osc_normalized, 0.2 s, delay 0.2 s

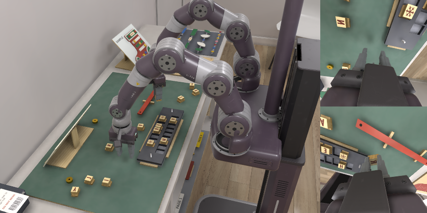R 436 -145 89, 1 0 -100, 57 -82 1, 23. L 445 235 72, 0 -2 -100, -100 -3 1, 39. Base. Camera 21 1082 991, 25 -76 -60, -95 -30 -2

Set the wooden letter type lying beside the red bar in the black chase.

[-0.193, 0.248, -0.002, -0.002, 0.002, 0.449, 0.58, 0.069, 0.235, -0.011, 0.002, -0.008, 0.022, 0.18, 0.000, 0.000, 0.000]
